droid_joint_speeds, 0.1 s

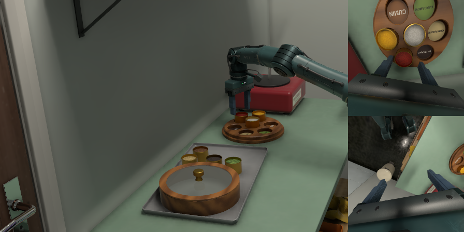R joints 137 3 -105 68 -42 98 -118, 415 31 290, 0 0 -100, 0 100 0, 110. L joints -63 143 31 43 136 -80 18, 579 463 77, 1 0 -100, -45 89 -1, 67. Torso joints 265. Base. Camera -1096 1052 705, 92 -18 -34, -22 -97 -8

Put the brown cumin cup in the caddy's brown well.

[0.00, -0.01, 0.00, 0.00, 0.00, 0.00, 0.00, 0.00, 0.39, -0.45, -0.13, 0.54, -0.25, 0.10, -0.29, 0.38, 0.000, 0.000, 0.000, 0.00]
